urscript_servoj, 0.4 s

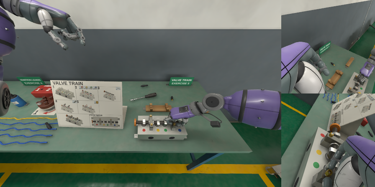R joints 97 66 -110 112 109 -36 -51, 378 -179 109, 0 4 -100, 21 98 4, 9, tips 17 30 106, 18 64 108, 7 43 74, -10 40 66. L joints 91 41 -20 73 102 -111 13, 461 223 488, -40 -49 -77, -77 64 0, 25, tips 15 -19 125, 15 -75 125, 6 -43 74, -10 -40 66. Torso joints 513. Base. Head 0 42. Camera 117 0 575, 74 0 -67, 0 -100 0
servoj([1.6966, 1.1598, -1.9266, 1.9468, 1.9105, -0.6301, -0.8877]) # right
rq_move(231) # right
set_thumb([0.017, 0.030, 0.106]) # right
set_index([0.018, 0.064, 0.108]) # right
set_middle([0.007, 0.043, 0.074]) # right
set_ring([-0.010, 0.040, 0.066]) # right
servoj([1.5802, 0.7103, -0.3454, 1.2701, 1.7857, -1.9316, 0.2282]) # left
rq_move(189) # left
set_thumb([0.015, -0.019, 0.125]) # left
set_index([0.015, -0.075, 0.125]) # left
set_middle([0.006, -0.043, 0.074]) # left
set_ring([-0.010, -0.040, 0.066]) # left
set_torso([0.513])
set_base([0.000, 0.000, 0.0000])
set_head([-0.0012, 0.7389])

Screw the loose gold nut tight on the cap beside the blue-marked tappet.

servoj([1.6534, 0.9217, -1.8275, 1.6320, 2.1972, -1.1691, -1.6653]) # right
set_thumb([0.018, 0.030, 0.106]) # right
set_index([0.018, 0.065, 0.108]) # right
servoj([1.5786, 0.7108, -0.3451, 1.2701, 1.7862, -1.9314, 0.2277]) # left
set_middle([0.006, -0.043, 0.075]) # left
set_base([0.000, 0.000, 0.0002])
set_head([-0.0022, 0.7375])
